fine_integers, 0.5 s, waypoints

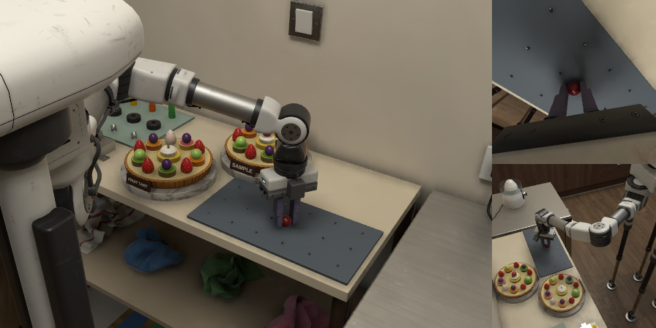R 717 -120 25, 0 0 -100, 82 -58 0, 24. Base. Camera -147 -550 729, 73 45 -51, 54 -84 3
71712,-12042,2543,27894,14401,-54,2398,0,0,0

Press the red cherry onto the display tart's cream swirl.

71839,-11232,6185,27895,14395,-51,1038,6,15,0
